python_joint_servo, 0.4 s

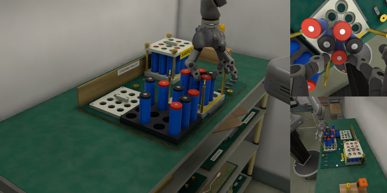R joints -57 35 -49 128 32 42 74, 456 97 150, -1 -3 -100, -30 -95 3, 40, tips 0 -32 175, 30 96 175, 0 31 178, -30 97 175. Torso joints 838. Base. Camera -393 843 623, 77 -45 -45, -50 -87 2
arm.servo_j([-1.002, 0.607, -0.848, 2.237, 0.562, 0.737, 1.289])
arm.gripper.move(0.040)
arm.move_thumb(0.000, -0.032, 0.175)
arm.move_index(0.030, 0.096, 0.175)
arm.move_middle(0.000, 0.031, 0.178)
arm.move_ring(-0.030, 0.097, 0.175)
torso.move(0.838)
base.move(0.000, 0.000, 0.000)

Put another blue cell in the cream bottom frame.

arm.servo_j([-1.195, 0.573, -0.922, 2.195, 0.460, 0.833, 1.467])
arm.gripper.move(0.043)
arm.move_thumb(0.000, -0.034, 0.175)
arm.move_index(0.030, 0.116, 0.164)
arm.move_middle(0.000, 0.032, 0.178)
arm.move_ring(-0.030, 0.120, 0.161)
